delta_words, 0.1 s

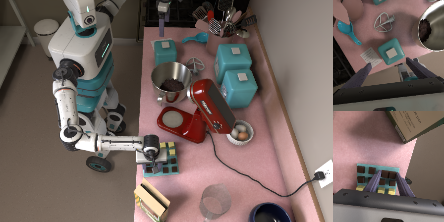R -31 1147 458, 0 100 0, -100 0 -8, 53. L 17 918 1213, 0 100 0, -21 0 -98, 128. Base. Camera 1186, 3 82 57, 100 -3 0

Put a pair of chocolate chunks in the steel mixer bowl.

R right 2 up 38 away 24 tipaway 0 close 2 L left 1
